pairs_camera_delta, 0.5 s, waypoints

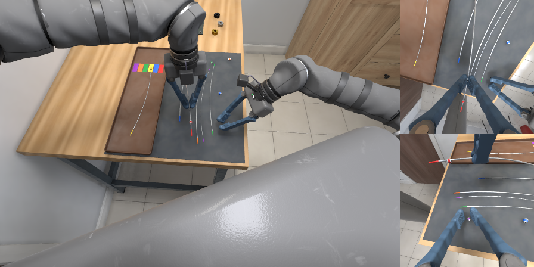R 76 -35 658, -65 46 61, -20 -87 45, 15. L -34 -93 605, 1 54 84, 99 -10 5, 0. Camera 605, 0 -47 -89

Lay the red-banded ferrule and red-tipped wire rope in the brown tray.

R: position x=+1 y=-40 z=+20 rotation rx=-0.1 ry=-1.7 rz=+8.7 | L: position x=-6 y=-25 z=-17 rotation rx=-0.4 ry=-8.4 rz=-16.1 grip=-1
